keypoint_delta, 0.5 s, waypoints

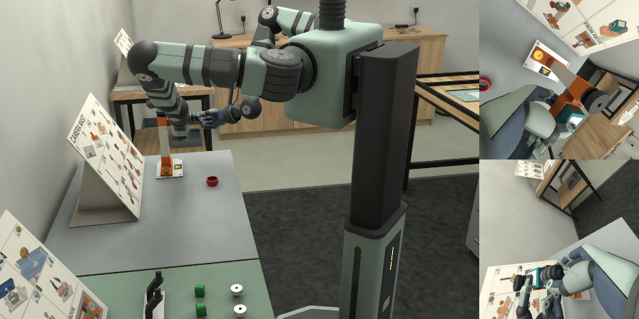R -165 526 1484, -99 -5 -11, -12 67 73, 14, tips 13 20 105, 12 58 106, 5 36 62, -8 34 55. L -217 529 1475, -4 0 100, 3 -100 0, 33, tips 12 -14 104, 20 -59 106, 5 -60 105, -8 -37 47. Base. Camera 710, -1 42 91, 100 3 0

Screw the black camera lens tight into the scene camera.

R500501499497504521502497481t501517495i502486495m500500495r500500497 L500500500500514500500485500t504465488i498519494m500517494r500500500 B500500500
